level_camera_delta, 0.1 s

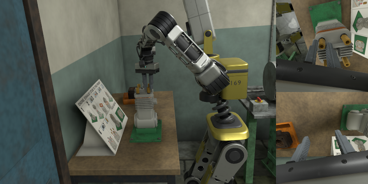R 56 305 1489, 0 100 0, 11 0 -99, 60. L 24 352 1208, 0 100 0, -87 0 49, 21. Base. Camera 616, -2 30 95, 100 8 0

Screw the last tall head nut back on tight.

L500500500500500500479 B500500500
